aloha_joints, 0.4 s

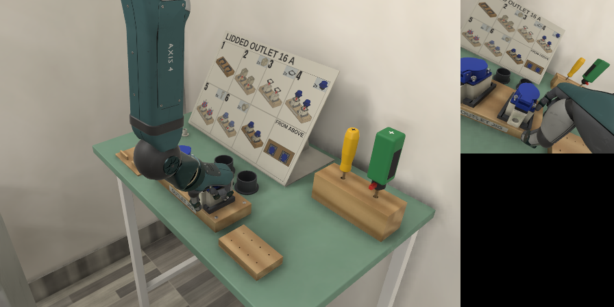R joints 70 69 116 -49 22, 247 -438 63, 26 -6 -96, 4 -100 7, 30, tips 15 16 125, 16 78 125, 6 44 74. Torso joints 838. Base. Camera -371 -174 608, 75 -38 -54, -44 -90 1
[1.224, 1.206, 2.031, -0.853, 0.382, 0.31, 0.015, 0.016, 0.125, 0.016, 0.078, 0.125, 0.006, 0.044, 0.074, 0.838, 0.000, 0.000, 0.000]

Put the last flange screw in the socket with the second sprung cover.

[1.216, 1.230, 2.028, -0.873, 0.387, 0.31, 0.015, 0.016, 0.124, 0.016, 0.078, 0.125, 0.006, 0.043, 0.074, 0.838, 0.000, 0.000, 0.000]
